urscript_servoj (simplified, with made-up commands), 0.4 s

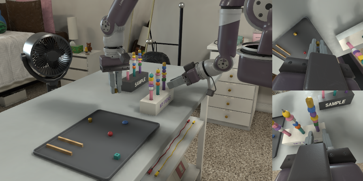R joints -39 31 71 78 22 -60 0, 451 40 863, 82 26 -50, 30 -95 0, 30. L joints 11 44 28 71 0 37 -38, 515 282 886, 0 0 -100, -45 -89 0, 12. Torso joints 754. Base. Camera -163 826 1206, 68 -65 -35, -69 -72 -1
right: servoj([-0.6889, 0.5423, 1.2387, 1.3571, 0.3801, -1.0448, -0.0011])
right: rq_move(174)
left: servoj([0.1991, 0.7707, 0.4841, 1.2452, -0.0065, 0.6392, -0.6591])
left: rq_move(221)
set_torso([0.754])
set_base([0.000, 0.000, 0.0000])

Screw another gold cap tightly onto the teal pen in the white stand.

right: servoj([-0.6887, 0.5420, 1.2384, 1.3574, 0.3796, -1.0438, -0.0011])
left: servoj([0.0972, 0.5805, 0.4764, 1.3719, -0.0043, 0.7234, -0.2816])
left: rq_move(255)
set_base([0.000, 0.000, -0.0003])
